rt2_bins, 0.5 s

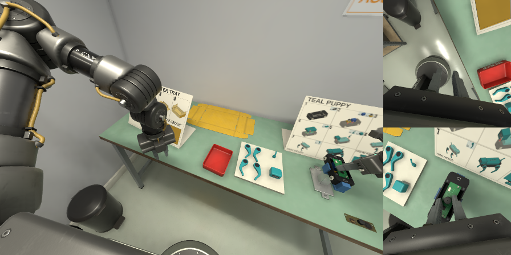R 537 -496 137, 34 19 -92, 49 -87 1, 24. L 402 200 182, 6 2 -100, 63 -78 2, 25. Base. Camera 131 19 607, 71 17 -68, 23 -97 0

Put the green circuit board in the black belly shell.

0 141 158 159 128 129 122 199 128 128 128 128 128 128 196 128 128 128
